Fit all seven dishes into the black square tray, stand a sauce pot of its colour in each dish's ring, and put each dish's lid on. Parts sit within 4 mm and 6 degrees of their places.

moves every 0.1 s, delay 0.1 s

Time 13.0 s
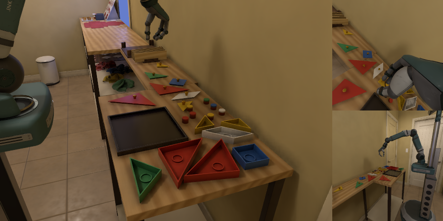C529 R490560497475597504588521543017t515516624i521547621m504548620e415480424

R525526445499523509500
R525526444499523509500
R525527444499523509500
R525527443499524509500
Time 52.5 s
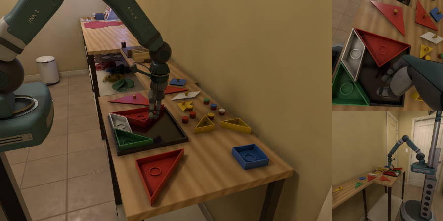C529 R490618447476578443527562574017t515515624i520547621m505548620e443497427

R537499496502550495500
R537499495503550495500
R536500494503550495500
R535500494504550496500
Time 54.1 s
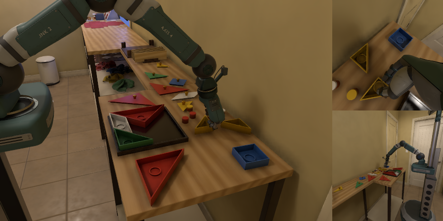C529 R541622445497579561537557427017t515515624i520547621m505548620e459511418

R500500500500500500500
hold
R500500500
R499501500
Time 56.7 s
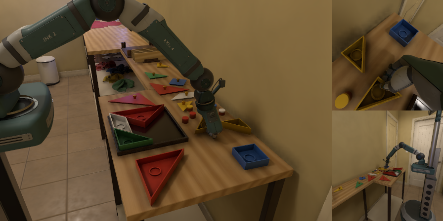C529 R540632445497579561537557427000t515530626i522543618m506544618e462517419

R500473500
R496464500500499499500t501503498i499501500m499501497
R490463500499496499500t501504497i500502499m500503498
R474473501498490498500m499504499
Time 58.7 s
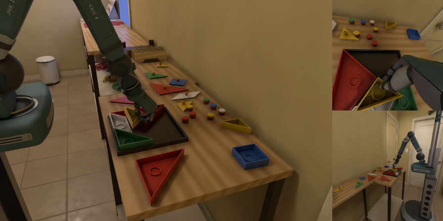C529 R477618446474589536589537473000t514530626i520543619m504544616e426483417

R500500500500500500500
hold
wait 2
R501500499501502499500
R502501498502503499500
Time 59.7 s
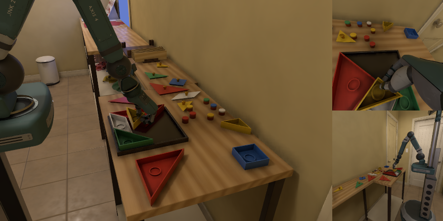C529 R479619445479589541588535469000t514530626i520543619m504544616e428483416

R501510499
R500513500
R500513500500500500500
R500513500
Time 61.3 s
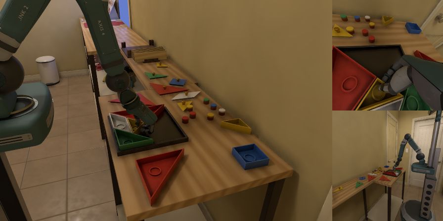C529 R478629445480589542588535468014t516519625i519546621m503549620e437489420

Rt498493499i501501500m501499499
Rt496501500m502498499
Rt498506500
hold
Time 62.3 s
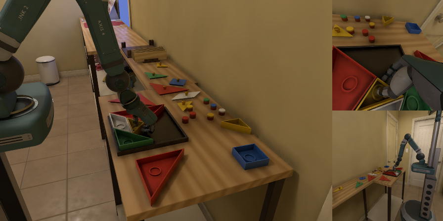C529 R478629445480589542588535468017t515516624i520547621m504548620e437489420

R507473500500499499500
R515475501499497497500
R533485503498494494500
R549494505497492492500
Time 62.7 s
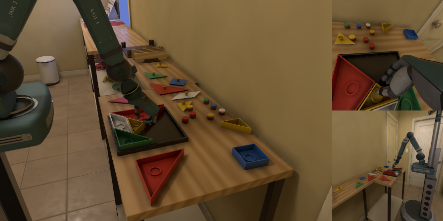C529 R481619445482589541590532470017t515516624i520547621m504548620e429484417

R556499506496490490500
R557500506496489489500
R558500505495489489500
R559500505495489488500
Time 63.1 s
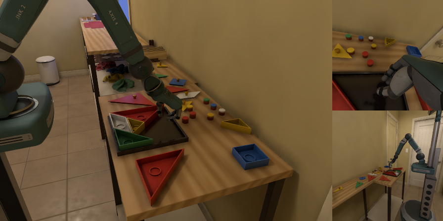C529 R504618448489593534597518482017t515516624i520547621m504548620e437489418

R558500505494490488500
R558499505494490488500
R558499505493490488500
R558500505493490488500
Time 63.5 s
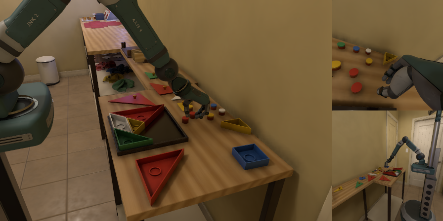C529 R533617451501597523600499499017t515516624i520547621m504548620e451501420

R558501505492490488500
R557500505492490488500
R552500504492491488500
R546500504493493489500
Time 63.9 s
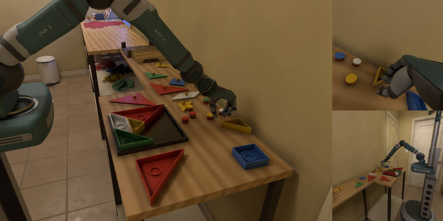C529 R556617453513598514598485513017t515516624i520547621m504548620e458511421

R535500503495495492500
R525501502496496494500
R513501501
hold
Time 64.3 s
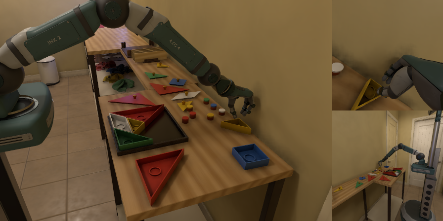C529 R572617454523597507594476524017t515516624i520547621m504548620e464522422

R500499500
hold
R500502500
R500510500
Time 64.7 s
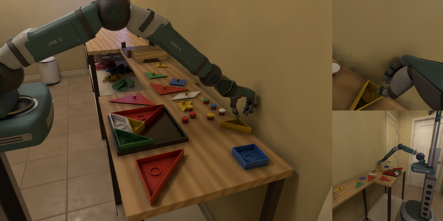C529 R573617454525597507594475524017t515516624i520547621m504548620e465523422

R501519500
R500521500
R499517498
R495509493500501499500
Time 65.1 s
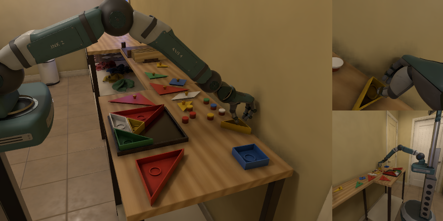C529 R574624454524597507594475524017t515516624i520547621m504548620e466527422

R491503487
R486502482500502500500t500498500
R483502478500503501500t500497501
R482502475500503501500t500498501
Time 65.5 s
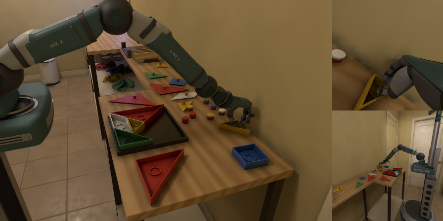C529 R569626448526596506594473522017t515516624i520548621m504548620e465523420

R482502475500503501500t500500501
R483502475500503501500t499499501
R483502475500503501500t500501500i501499499
R485501479499503501500t500501499
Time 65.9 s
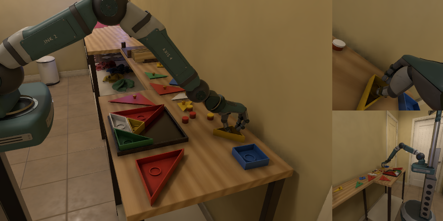C529 R562626438526596505595474517019t515514626i521548621m504548620e463517415

R489498483i500498499
R495490491500501500500t500501499
R499482498i499500501
R500478500i500501501
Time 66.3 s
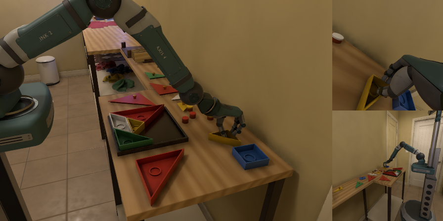C529 R558623433526596504595474515016t515516625i521546620m504548620e460512413

R500479500
R500486500
hold
hold
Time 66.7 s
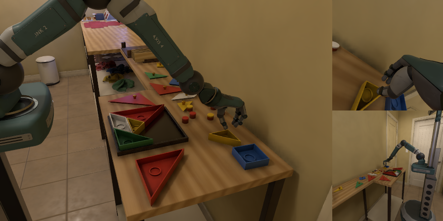C529 R558616433526597504595474515016t515516624i521547621m504548620e458508413

hold
R504503502496497511500
R508506505492494522500
R511507508490493527500
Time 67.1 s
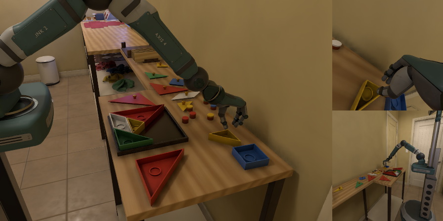C529 R559617434510600499598491520016t515516624i521547621m504548620e460511414

R511508508490492529500
R509507507492492527500
R507506506493493523500
R504503504496495516500
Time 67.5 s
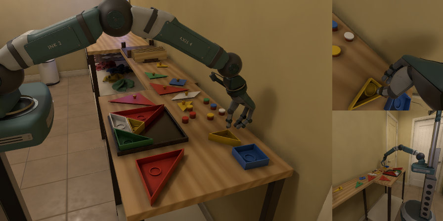C529 R562621436471595485590532530016t515516624i521547621m504548620e470533417

hold
hold
R500499500500500500500
hold
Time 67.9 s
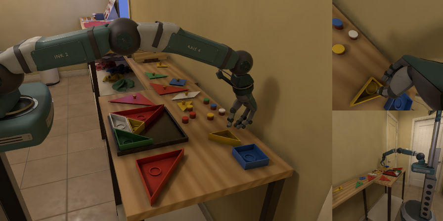C529 R562621437466592483587538531016t515516624i521547621m504548620e471539418

hold
hold
R499510501
R498522503
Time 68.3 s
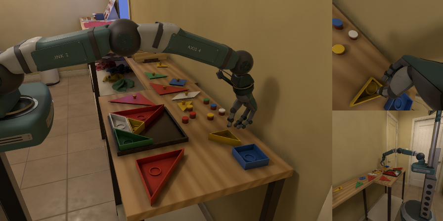C529 R562621437466592483587538531016t515516624i521547621m504548620e471539418

R498526502
R500521501
R500513500
hold
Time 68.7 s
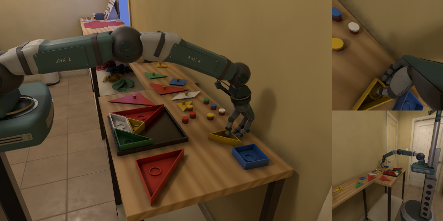C529 R561631437466592483587538531016t515516624i521547621m504548620e472545418

hold
hold
Rt500516500i499497497m500497496
hold
Rt500514500i500497497
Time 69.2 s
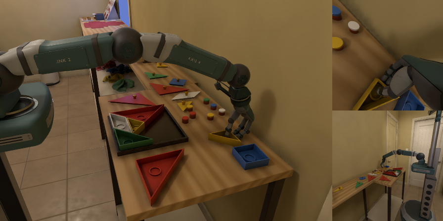C529 R561631437466592483587538531008t515523625i520545620m504546618e472545418

hold
Rt500507499
Rt500509498i500497498m501499499
Rt500511497i499496497m501498499
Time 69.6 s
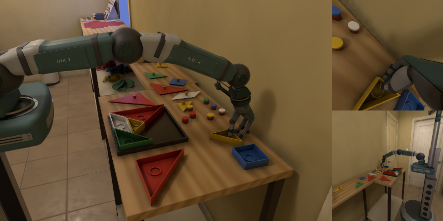C529 R561631437466592483587538531000t515531625i521545618m504545616e472545418

Rt500512497i499495497m500497499
Ri499494496
Rt500511498i500493496m500496498
hold
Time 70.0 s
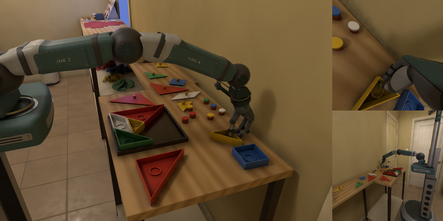C529 R561631437466592483587538531000t515532625i520544618m504545617e472545418

hold
R500488500
R499475500
R497467500500499500500
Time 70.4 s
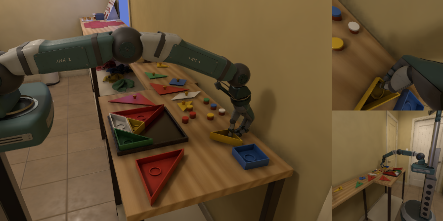C529 R561628438466592483587538531000t514531625i519542617m506545617e472541418

R492465501499497500500
R477473503498492500500
R461484505497486500500
R452492506496483500500
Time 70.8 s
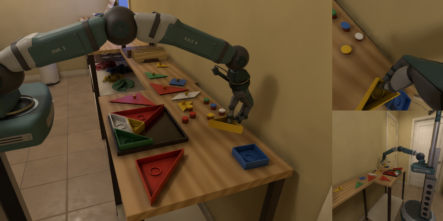C529 R557616438468592479585538536000t514531625i519542617m506545617e468529418

R449498505496482500500
R448500506496481500500
R448500506496480500500
R448500506496480500500
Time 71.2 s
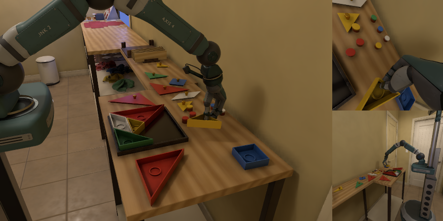C529 R535615440477591466573539556000t514531625i519542617m506545617e456508420

R448500506496480500500
R451500506496481500500
R456501505496482501500
R470508504497488501500
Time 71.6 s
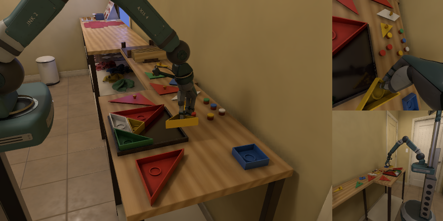C529 R513614441490589456554542573000t514531625i519542617m506545617e444495421

R485513503499494501500
R494510502
hold
hold
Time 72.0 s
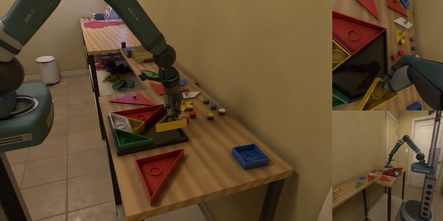C529 R504618442495588452545545578000t514531625i519542617m506545617e441493422

hold
hold
R501500499500500500500
hold
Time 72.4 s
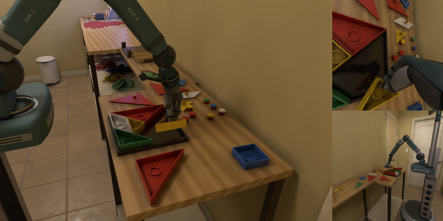C529 R504618442495588452545545578000t514531625i519542617m506545617e442494422

hold
hold
R498501501501501498500
R496502502502502497500
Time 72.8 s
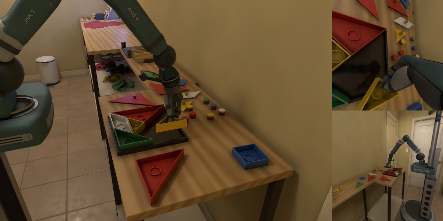C529 R504618442495588453545544577000t514531625i519542617m506545617e442494422

R496505502501502498500
R497508501501501499500
R499512501501501499500
R499513500
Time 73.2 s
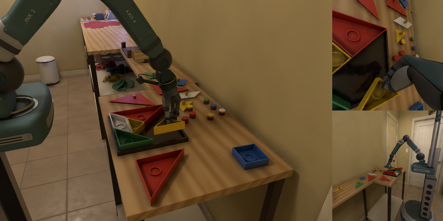C529 R503622443497589455549541577000t514531625i519542617m506545617e442494423

R500514500
R501513499
R502509498
R503505496500501500500
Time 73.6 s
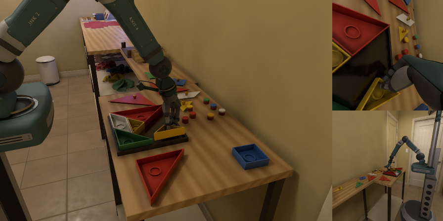C529 R503627443497589455549541577000t514531625i519542617m506545617e445497423

R503505497
R502506498
hold
R500501500
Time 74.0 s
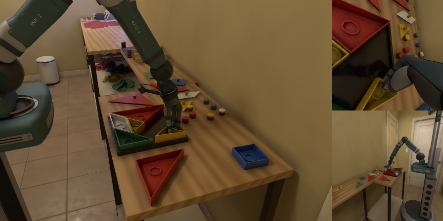C529 R504629442496589455550541577000t514531625i519542617m506545617e447498423

Rt502504498i501502501m499499499
Rt503504497i501503502m499499498
Rt501493499i500505504m500502502
Rt502482500i499503503m501503504
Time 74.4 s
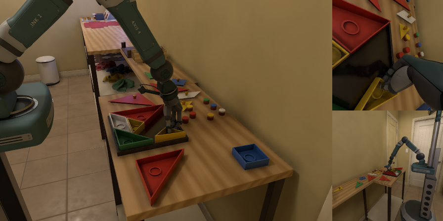C529 R504629442496589455549541577001t516530624i520546619m505545616e447499424

Rt502475500i498502502
Rt500481499m501501501
Rt498494499i501500500
Rt498504500m499500500
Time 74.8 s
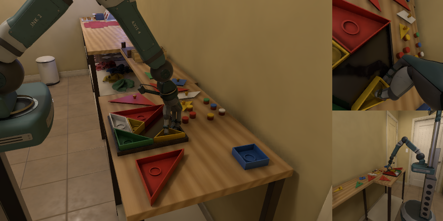C529 R504629442496589455549541577025t516507624i519547621m506548620e447499424

Rt499507500
Rt500506500i501501500
hold
hold
R500500500500501502500t500501500
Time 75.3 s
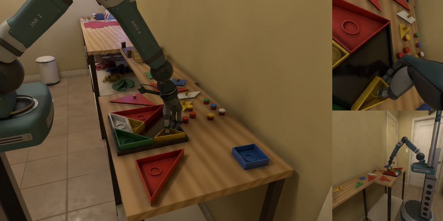C529 R504629442496589455549541577018t515514624i520547621m505548620e447499424

R501500501499502504500
R502500502499502506500
R502500502499502505500
R501500500499502503500t500501500
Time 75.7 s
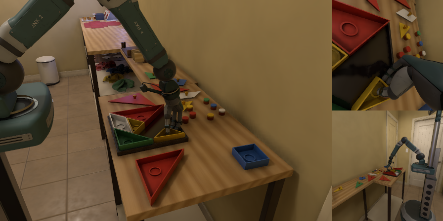C529 R505629442490588454549545575018t515515624i520548621m505548620e448500424

hold
R500500500
hold
Rt500512500i500496497m500496496
Rt500515501
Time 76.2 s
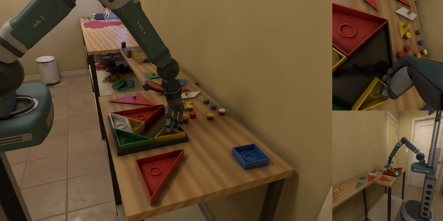C529 R505629442488588453549546574017t515516624i520547621m505548620e449501424

Rt500515501
Rt500509500
Rt501510499
Rt501512497i500498499m500500499
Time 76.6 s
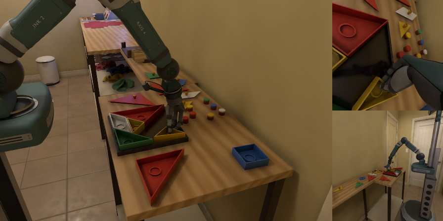C529 R505629442488588453549546574000t515530625i520544618m505545617e448501424

Rt502513497i500497499
Rt501512496i499496498m500498498
Ri499494497m500497498
Rt501510497i499493496m500495498
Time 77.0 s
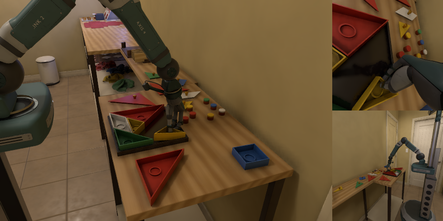C529 R505629442488588453549546574000t515533625i520545619m504546616e448501424

Rt501509497i500492495m501494497
hold
Rt501502500i499500500m501499500
Rt501504499m501500499
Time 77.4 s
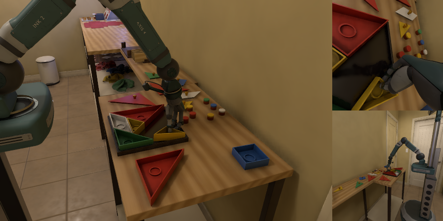C529 R505629442488588453549546574000t515530625i520543618m504544616e448501424

Rt501506499i500501500
R500500499t501508499
Rt500508499i501498499
Rt500508499i500497498m499498499
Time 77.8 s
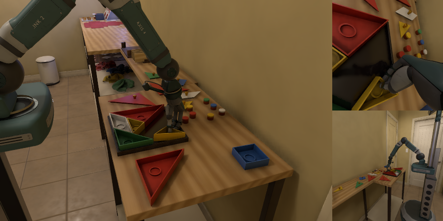C529 R505629442488588453549546574000t515532625i521545618m505546616e448501424

hold
hold
hold
R500498499t500502498i500498500m501498500
